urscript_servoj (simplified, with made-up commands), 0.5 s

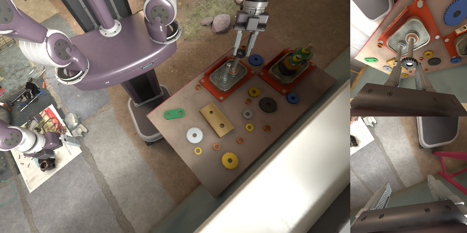R joints 38 13 33 118 0 16 -38, 284 -362 861, 0 0 -100, 0 100 0, 94. L joints 66 -3 40 107 39 50 -130, 271 404 970, 40 -28 -87, 56 83 0, 35. Torso joints 675. Base. Camera 567 42 1453, -34 7 -94, 42 91 -8
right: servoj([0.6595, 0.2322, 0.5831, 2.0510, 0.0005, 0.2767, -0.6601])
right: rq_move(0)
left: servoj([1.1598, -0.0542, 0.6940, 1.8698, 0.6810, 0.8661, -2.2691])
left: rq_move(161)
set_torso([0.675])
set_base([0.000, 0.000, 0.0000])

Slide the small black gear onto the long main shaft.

right: servoj([0.6597, 0.2086, 0.6422, 2.0124, 0.0008, 0.2799, -0.6605])
left: servoj([1.1590, 0.0572, 0.7207, 1.8814, 0.7763, 0.7537, -2.4061])
left: rq_move(254)
set_torso([0.678])
set_base([0.000, 0.000, -0.0001])
